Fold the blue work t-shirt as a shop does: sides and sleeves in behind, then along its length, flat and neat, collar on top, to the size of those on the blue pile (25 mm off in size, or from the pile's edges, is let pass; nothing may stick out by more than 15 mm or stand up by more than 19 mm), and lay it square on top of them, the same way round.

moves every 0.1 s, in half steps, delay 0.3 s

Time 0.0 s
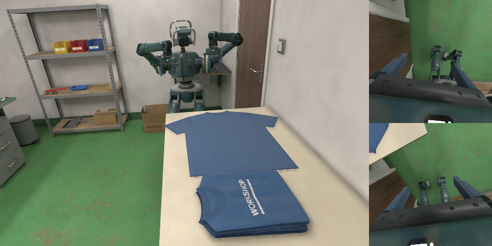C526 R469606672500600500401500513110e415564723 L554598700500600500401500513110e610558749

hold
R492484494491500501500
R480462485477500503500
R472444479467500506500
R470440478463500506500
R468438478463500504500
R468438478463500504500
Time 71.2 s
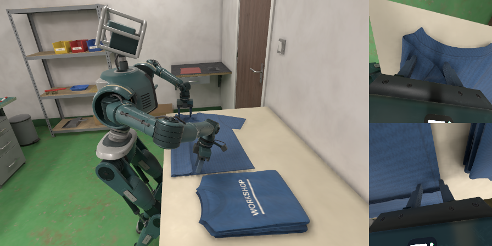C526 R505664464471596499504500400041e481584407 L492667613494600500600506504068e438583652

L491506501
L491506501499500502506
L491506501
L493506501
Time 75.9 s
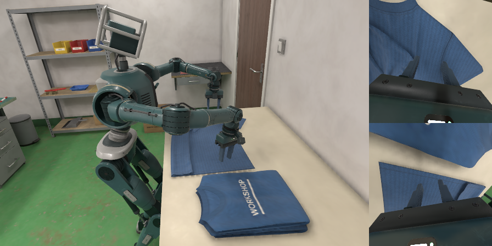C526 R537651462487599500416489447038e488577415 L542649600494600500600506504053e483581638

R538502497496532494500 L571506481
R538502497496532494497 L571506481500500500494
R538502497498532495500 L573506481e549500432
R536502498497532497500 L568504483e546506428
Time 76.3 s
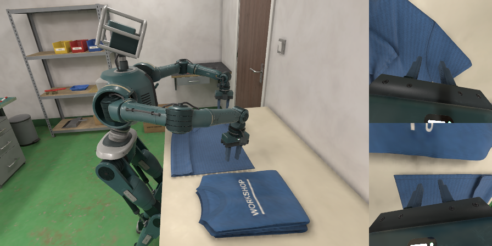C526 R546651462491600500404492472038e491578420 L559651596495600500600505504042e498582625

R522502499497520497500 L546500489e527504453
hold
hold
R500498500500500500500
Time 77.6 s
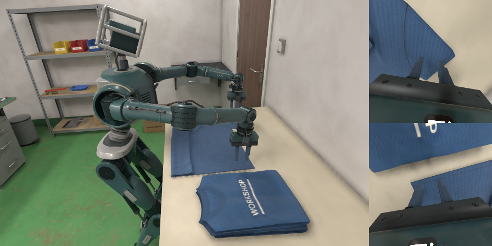C526 R555652461495600499400495496035e495578424 L575652592494600500600506504036e508583612

B510502499
B510502500
B510502500
B509502500
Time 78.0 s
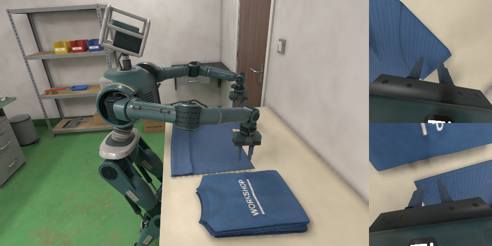C526 R558652461495600499400495496035e498578424 L579652592494600500600506504036e512583612

B508502500
L500500500 B506502500
B504501499
hold
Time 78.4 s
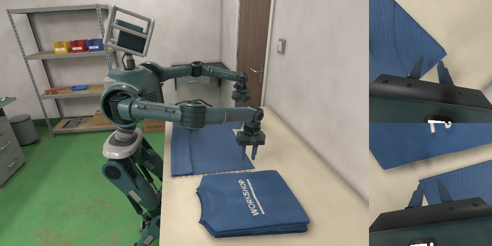C526 R562652462495600499400495496035e502578424 L583652593494600500600506504036e516583612

hold
hold
hold
hold
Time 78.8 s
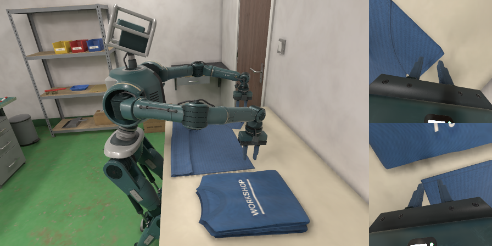C526 R563652461495600499400495496035e503578425 L584652592494600500600506503036e517583612

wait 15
R506512507 L508514501
R511524511 L515526500
R513530514 L520534500
R514530513 L520532500
R513528514 L520532500498498499500
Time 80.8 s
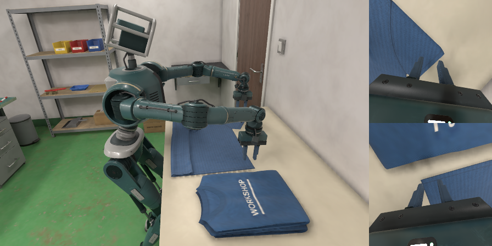C526 R563653462495600499400495496035e504579425 L585652593495600500600505504036e517584612

R514528513 L520532500
R509524510 L513528499
R503520503 L504522500
R498518499 L500518500
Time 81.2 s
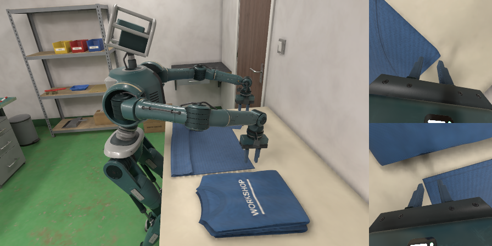C526 R566659465495600499400495496035e506583430 L589659593494600500600506504036e520588605

R499518497 L502518501
R500514500 L502514501
R502512501 L500512500
R500510500 L500510500
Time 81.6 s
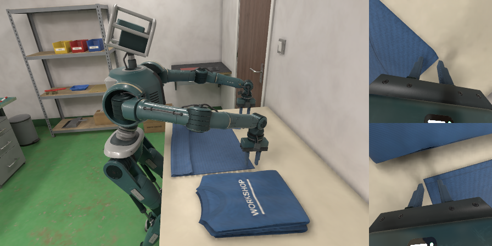C526 R567664466495600499400495496035e507586432 L590665593494600500600506504036e521591601

R500510500 L501508498
L501504498
L500502500500500500497
hold
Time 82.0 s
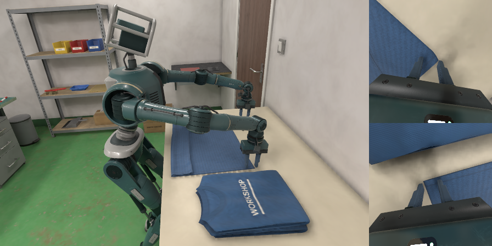C526 R567666466495600499400495496035e507587433 L590667593495600500600505504036e521593600

hold
hold
hold
L500502500
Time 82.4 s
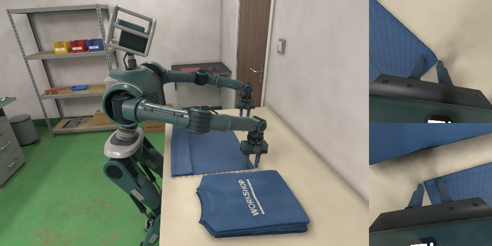C526 R567667466495600499400495496035e507588433 L590668593495600500600505504033e521593599

L500506500500500500503
hold
hold
R500504500
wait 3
R498502499500500500495 L497506501500500500490
R496502500500500500490 L496506500
R494502499 L493504501
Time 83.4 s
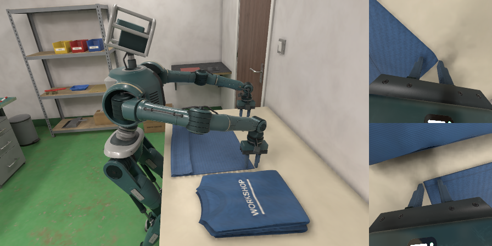C526 R567667466495600499400495496035e507588433 L590668593495600500600505504036e521593599

R494504499500500500493 L492504499499500502490
R494504499 L492504499
R496504498500500500495 L494504499500500500496
R494504499 L494504499
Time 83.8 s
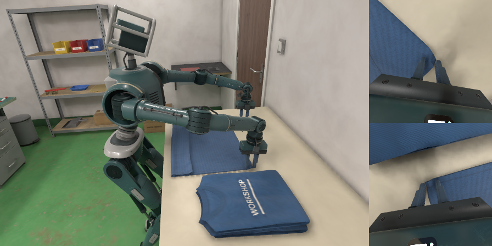C526 R566667466495600499400495496021e507587432 L590668593495600500600505504022e521593601

R494504499500500500493 L494504499500500500493
R492504499500500500493 L491504501499500502493
R492504499 L491504501
L491504501500500500495
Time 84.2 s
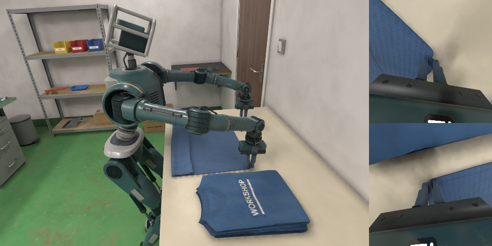C526 R565667466495600499400495496010e506587431 L588668593495600500600505504010e520593603

R494504498
R496504498
hold
hold
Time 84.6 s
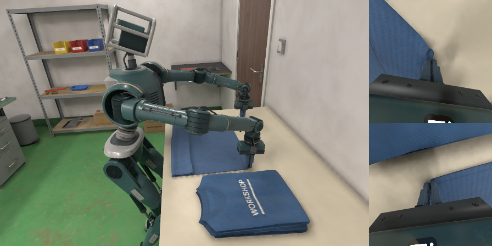C526 R564667466495600499400495496006e506587430 L587668593495600500600505504003e519592606

R500496500 L497488501
R500488500 L497472501
R498480499 L496458500
R496478498 L492454499
R496478500500500500490 L487450501
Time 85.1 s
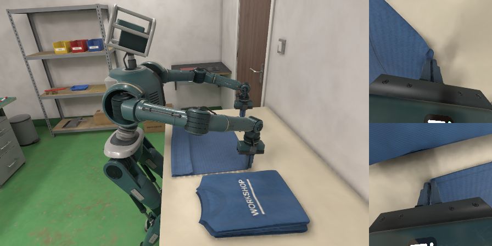C526 R563666466495600499400495496006e506586429 L587667593495600500600505504003e519592607

R494476499 L483446499
R490474498 L477442499502500501500
R487472499 L470438498
R485472500 L465438500
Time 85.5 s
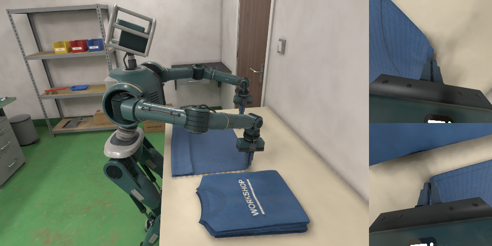C526 R563662466495600499400495496005e505584428 L585658593495600500600505504003e517587611

R483472499 L461438501
R478474499 L454440500
R477474499 L449442498
R477474499501500498500 L446444499501500498500
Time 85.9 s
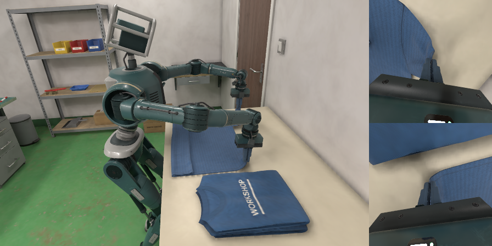C526 R560657465495600499400495496005e504580425 L580645592495600500600505504003e513580618

R477478499502500494500 L444448498500500496500
R475480498501500492500 L440454498499500493500e455482544
R473482497500500489500 L437460499499500491500e451484544
R470486498500500489500 L435466498500500489500e450490542
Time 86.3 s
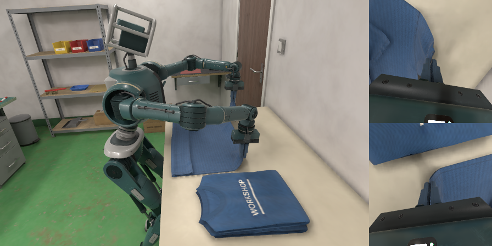C526 R555650465496600500400496496005e500576419 L568632592497600500600503504003e504574629

R470488498500500489500 L435472498500500489500e452494536
R472490499500500489500 L435478498500500489500e450500535
R472492499500500489500e477482477 L435484498502500490500
R472496499500500489500e477486477 L437490499501500492500
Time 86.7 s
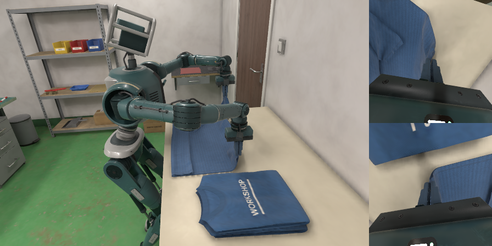C526 R549647465503600500400503496005e495573413 L555623591504600500600496504003e493572638

R474496500501500492500 L442494499499500491500
R477498499501500494500 L446498499499500493500
R478500499501500494500 L451500498501500494500
R481502498501500494500 L460502498501500494500
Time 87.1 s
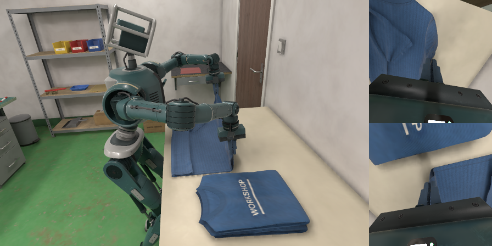C526 R544645464511599500401511496005e491571409 L543620590510599501599490504003e486573643

R486502498501500494500 L468502497
L483502499499500497500
R497500501
hold
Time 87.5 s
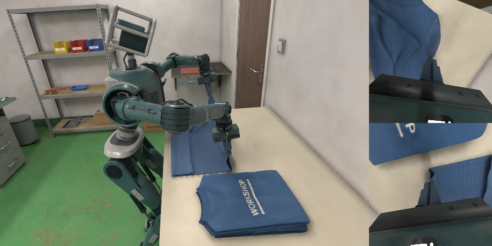C526 R540645464515599501401515496005e488571406 L533620590516599501599484504003e478575647

L500500500
hold
hold
hold
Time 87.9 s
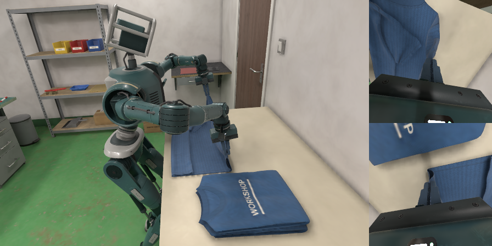C526 R539645464517599501402517496005e487571405 L531620590517599500598483504003e476575648

hold
hold
hold
hold
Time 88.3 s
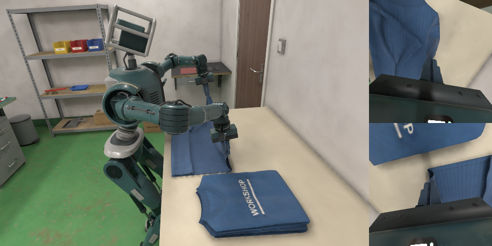C526 R539645464517599501402517496005e487571405 L531620590517599500598483504003e476575648

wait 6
R501500498
L504500500 B499500501
R505500498 L510500498 B497499503
R508500497500502500500 L514500497500502500500 B495498504
R509500495 L518500494 B493497506
R511500494500504500500 L525500493500504500500 B492496507
R514500493 L529498493 B490496509
R517500492498504499500 L534498493500504500500 B489495510
